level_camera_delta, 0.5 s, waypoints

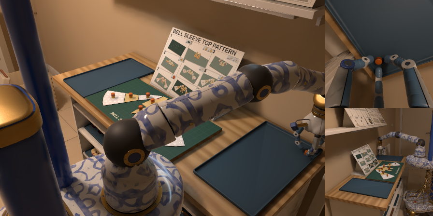R 514 665 750, 1 100 -1, 27 1 96, 28, tips 0 -23 146, 19 11 146, -19 11 147. Base. Camera 693, 0 55 83, 100 0 0

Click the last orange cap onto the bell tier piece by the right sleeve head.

R500511500500500500501t500501500i500500500m500500500 B500500500
